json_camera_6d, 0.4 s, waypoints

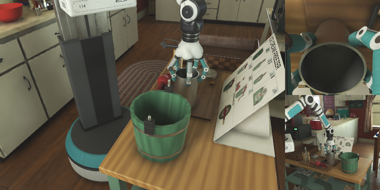R 176 -75 839, 4 82 57, 97 -16 16, 85, tips 0 -50 146, 48 -15 146, 30 41 146, -30 41 146, -48 -16 146. Camera 572, -4 -82 -57
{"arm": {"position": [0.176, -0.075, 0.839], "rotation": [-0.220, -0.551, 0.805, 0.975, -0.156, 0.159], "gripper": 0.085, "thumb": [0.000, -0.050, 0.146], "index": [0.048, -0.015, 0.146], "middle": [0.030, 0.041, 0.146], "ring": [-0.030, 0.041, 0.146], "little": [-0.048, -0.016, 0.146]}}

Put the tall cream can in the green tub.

{"arm": {"position": [0.172, -0.125, 0.802], "rotation": [-0.220, -0.551, 0.805, 0.975, -0.156, 0.159], "gripper": 0.070, "thumb": [0.000, -0.035, 0.143], "index": [0.026, -0.009, 0.140], "middle": [0.017, 0.022, 0.140], "ring": [-0.016, 0.021, 0.140], "little": [-0.026, -0.008, 0.141]}}
